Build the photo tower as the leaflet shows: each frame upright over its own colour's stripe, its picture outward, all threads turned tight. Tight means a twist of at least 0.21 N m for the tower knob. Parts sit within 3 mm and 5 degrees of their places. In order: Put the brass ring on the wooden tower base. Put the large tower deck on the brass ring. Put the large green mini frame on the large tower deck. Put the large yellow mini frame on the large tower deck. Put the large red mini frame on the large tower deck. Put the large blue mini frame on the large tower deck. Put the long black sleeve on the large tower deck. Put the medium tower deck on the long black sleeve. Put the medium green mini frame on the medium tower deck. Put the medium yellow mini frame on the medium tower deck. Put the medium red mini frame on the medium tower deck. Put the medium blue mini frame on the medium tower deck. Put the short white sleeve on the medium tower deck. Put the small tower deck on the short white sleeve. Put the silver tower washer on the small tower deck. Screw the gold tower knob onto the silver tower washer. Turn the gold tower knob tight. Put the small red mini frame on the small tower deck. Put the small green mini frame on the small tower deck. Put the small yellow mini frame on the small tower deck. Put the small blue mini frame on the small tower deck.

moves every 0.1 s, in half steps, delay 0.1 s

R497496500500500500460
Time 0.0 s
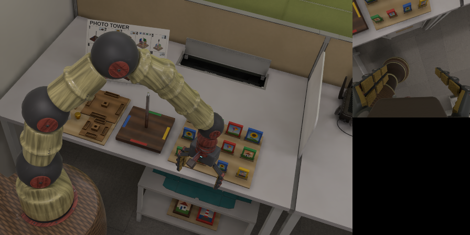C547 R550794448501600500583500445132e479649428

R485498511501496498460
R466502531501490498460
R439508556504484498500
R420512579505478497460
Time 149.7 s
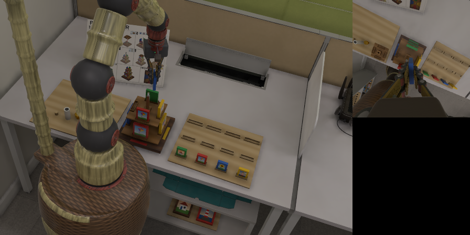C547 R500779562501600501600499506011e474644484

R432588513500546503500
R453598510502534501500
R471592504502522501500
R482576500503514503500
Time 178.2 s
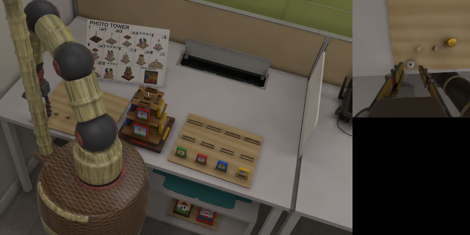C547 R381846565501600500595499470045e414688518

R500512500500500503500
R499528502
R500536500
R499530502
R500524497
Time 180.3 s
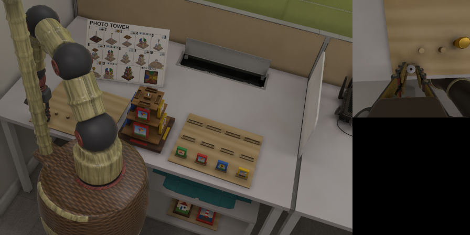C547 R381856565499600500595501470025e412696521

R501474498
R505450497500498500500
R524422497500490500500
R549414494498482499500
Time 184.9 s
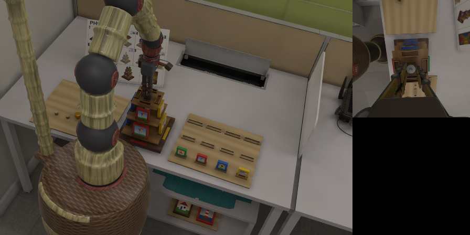C547 R501800561500600499530501596025e479653496

R500500497500500500515
hold
hold
hold
hold
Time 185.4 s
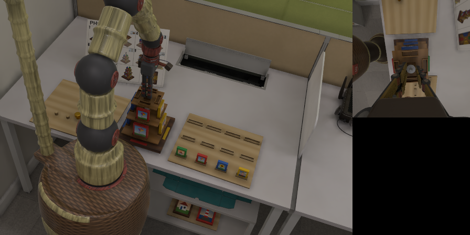C547 R501800561500600499530501596027e479653496

hold
hold
hold
hold
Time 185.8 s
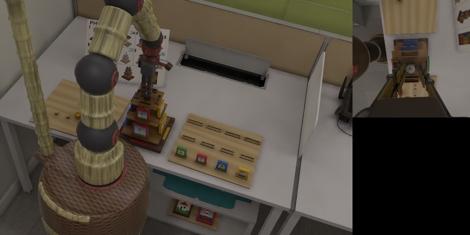C547 R501800562500600499530501596040e479653496

hold
hold
R500476497500500500507e498498490
R494452498e491486477
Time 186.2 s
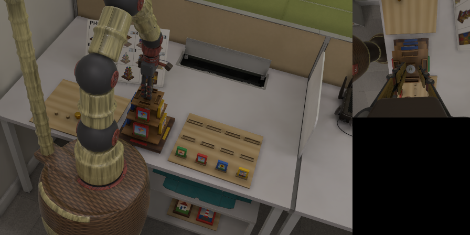C547 R501800561500600499530501596040e479652495

R469436503501496498500e479478469
R435442505500494500500e470478477
R400478510500490500500e464494499
R381518514500488500500e462510523
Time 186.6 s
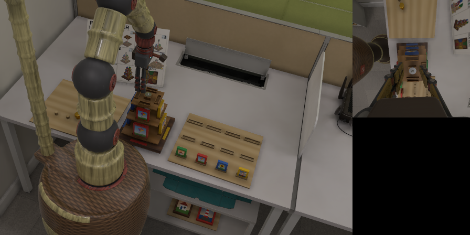C547 R489790563500600500526500597047e472648489

R376554513499488502500e460526545
R381570514500490503500
R386578511502490501500
R387580510503490503500
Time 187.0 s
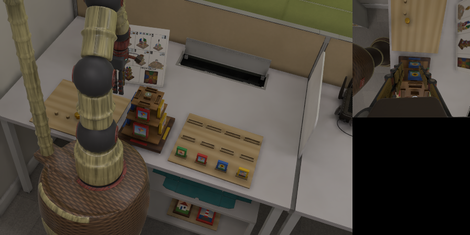C547 R464803567501600499519501598047e463654498

R389582508503490503500
R389582511502490504500
R386582511500490503500
R388582512503490503500
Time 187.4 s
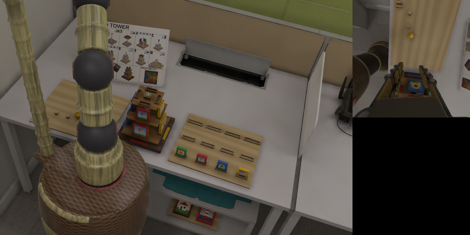C547 R442820569501600499512501599047e452664510

R394578510503490503500
R407574508503490503500
R428568508503492503500
R449564504
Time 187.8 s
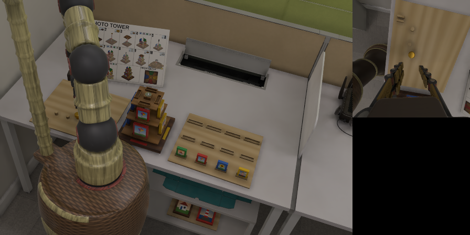C547 R422835571501600500505500600047e439676519

R472552502
R490540499500498503500
R498522499
hold
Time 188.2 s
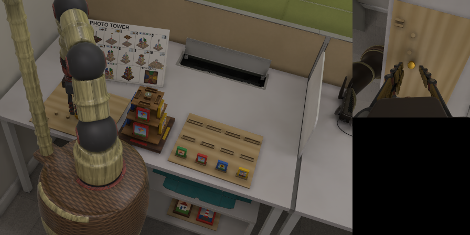C547 R419844572500600499504501600047e436683523

hold
hold
hold
hold
hold
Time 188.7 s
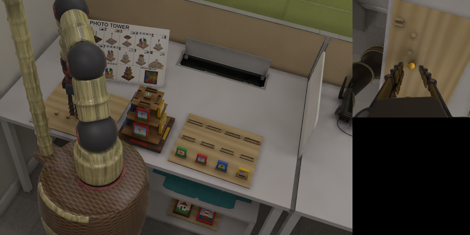C547 R418845572500600500504500600047e436684523

hold
R501504498501512498500
R501516498501522498500
R501530498500522500500
R501538498500514500500
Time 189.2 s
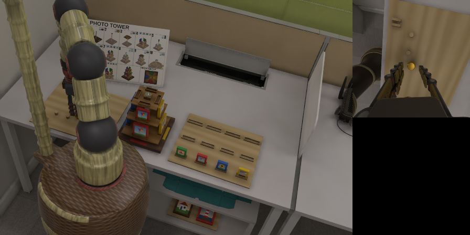C547 R418847572500600500514500599047e435686525

R501536498
R500526497
R500510497
hold
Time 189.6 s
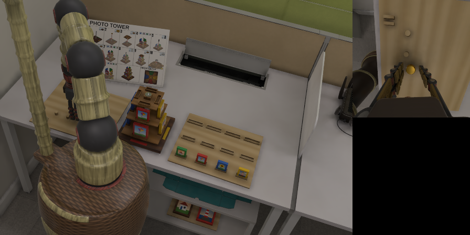C547 R418854573500600500518500598047e434691527

hold
R501496498502500501470
hold
R501496498500500500500
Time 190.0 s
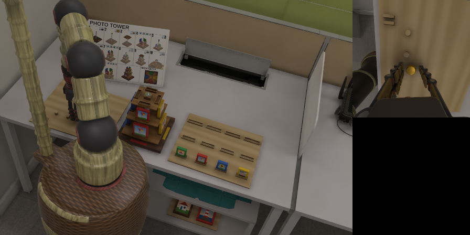C547 R419854572500600500518500598047e434691527

hold
R500496497
hold
hold
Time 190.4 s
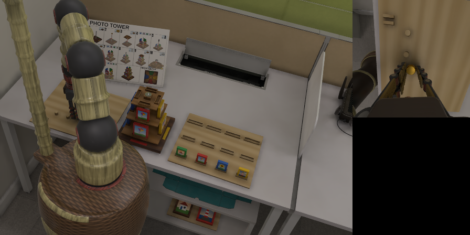C547 R419854572500600500518500598029e434691527

hold
hold
hold
R501474496
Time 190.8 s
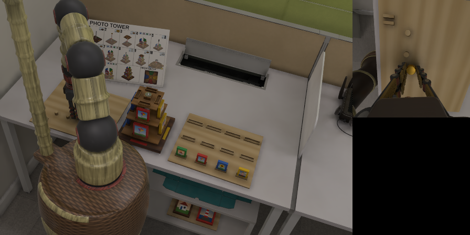C547 R419854572500600500518500598028e434691527

R504450495
R519420496500496500500
R541404492500490500500
R567398489500484500500
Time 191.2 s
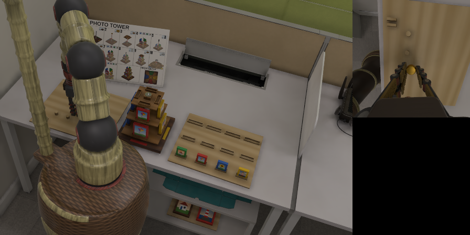C547 R421844572500600500516500599028e439680521

R588402485498478499500
R601406483498476499500
R602406484498476499500
R601408483498476499500
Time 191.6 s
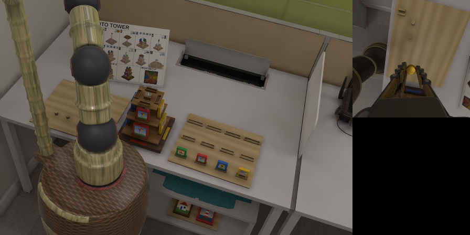C547 R439824569499600501501499600028e452665511

R601408483498474499500
R602408481498474499500
R604406483498474499500
R605408484500474497500
